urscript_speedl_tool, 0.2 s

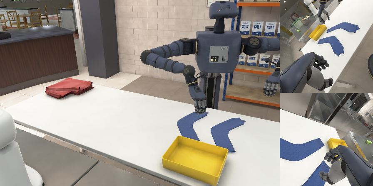R 312 635 1177, 0 100 0, 36 0 -93, 38, tips 15 20 124, 21 73 125, 4 73 125, -12 73 122, -28 76 109. L 768 613 1324, 0 100 0, 81 0 59, 37, tips 14 -21 125, 21 -73 126, 4 -73 125, -13 -74 121, -27 -75 109. Base. Camera 783, -1 41 91, 100 4 0

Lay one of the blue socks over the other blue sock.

speedl(in_tool([-0.038, 0.020, 0.032, 0.01, 0.00, 0.12]), a=5) # right
rq_move(156) # right
set_thumb([0.000, 0.000, 0.000]) # right
set_index([0.000, 0.000, 0.000]) # right
set_middle([0.000, 0.000, 0.000]) # right
set_ring([0.000, 0.000, 0.000]) # right
set_little([0.000, 0.000, 0.000]) # right
speedl(in_tool([0.090, -0.125, 0.018, 0.00, 0.00, 0.00]), a=5) # left
rq_move(157) # left
set_thumb([0.000, 0.000, 0.000]) # left
set_index([0.000, 0.000, 0.000]) # left
set_middle([0.000, 0.000, 0.000]) # left
set_ring([0.000, 0.000, 0.000]) # left
set_little([0.000, 0.000, 0.000]) # left
set_base([0.000, 0.000, 0.00])
